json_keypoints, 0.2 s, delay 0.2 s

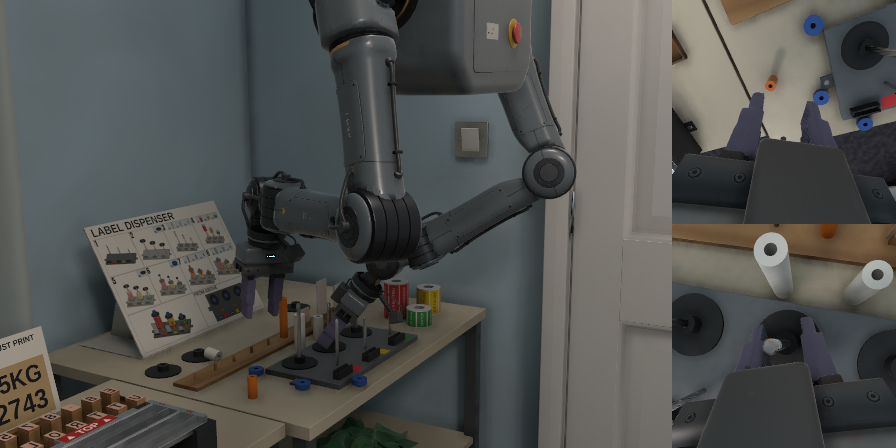R 315 -106 814, 56 20 -80, 34 -94 0, 34. L 305 133 939, 14 0 -99, -50 -86 -7, 40. Base. Camera -547 1247 1347, 52 -84 -18, -85 -52 -2
{"right": {"points": [247.5, -130.3, 910.3, 305.6, -80.3, 814.0, 324.0, -131.4, 813.9]}, "left": {"points": [288.0, 132.9, 1057.8, 289.9, 106.6, 936.9, 319.9, 158.4, 941.0]}, "base": [0.0, 0.0, 0.000]}

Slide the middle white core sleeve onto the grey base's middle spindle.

{"right": {"points": [247.4, -130.5, 925.3, 305.4, -80.5, 829.0, 323.8, -131.6, 828.9]}, "left": {"points": [287.7, 132.9, 1057.9, 289.5, 106.4, 937.0, 319.8, 158.7, 941.1]}}
